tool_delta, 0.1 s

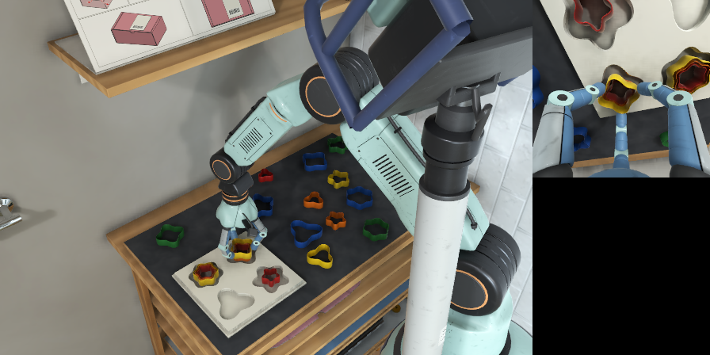R -90 909 894, 0 100 0, -100 0 8, 52, tips 0 -34 147, 30 17 146, -29 17 146. Base. Camera 1823, -2 62 79, 100 3 0

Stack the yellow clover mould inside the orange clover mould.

R500500507500500501485t500503500i496498499m506497499 B500500500
